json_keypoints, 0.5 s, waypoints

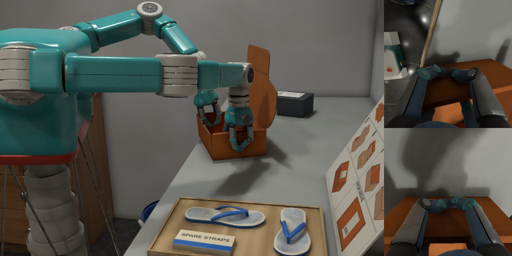R 557 -31 33, -1 -2 -100, -74 67 0, 12, tips 0 -5 120, 5 0 121, 0 20 119, -20 0 119. L 518 208 42, 23 1 -97, 67 73 17, 10, tips 0 11 123, 12 0 122, 0 -12 123, -12 0 122. Base. Camera 310 -1129 447, 10 95 -30, 99 -12 -4
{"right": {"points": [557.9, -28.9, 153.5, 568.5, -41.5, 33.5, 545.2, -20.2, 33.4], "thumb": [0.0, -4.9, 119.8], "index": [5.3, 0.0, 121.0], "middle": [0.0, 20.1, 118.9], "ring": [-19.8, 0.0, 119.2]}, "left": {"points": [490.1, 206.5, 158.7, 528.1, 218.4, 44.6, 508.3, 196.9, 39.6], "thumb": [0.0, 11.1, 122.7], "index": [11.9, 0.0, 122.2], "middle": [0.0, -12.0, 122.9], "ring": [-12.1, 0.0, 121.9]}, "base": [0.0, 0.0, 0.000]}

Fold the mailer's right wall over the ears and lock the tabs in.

{"right": {"points": [550.4, -40.1, 166.4, 556.8, -48.4, 46.5, 542.0, -34.9, 46.4], "thumb": [0.0, 14.0, 106.1], "index": [-25.7, 0.0, 93.9], "middle": [1.0, 3.0, 109.8], "ring": [-2.1, -2.0, 109.2]}, "left": {"points": [483.6, 196.1, 173.9, 517.8, 204.4, 58.7, 504.4, 190.0, 55.4], "thumb": [0.0, -12.2, 107.3], "index": [-19.1, 1.0, 99.2], "middle": [0.0, 22.0, 95.9], "ring": [22.9, 0.0, 88.9]}, "base": [-0.1, 0.0, 0.000]}
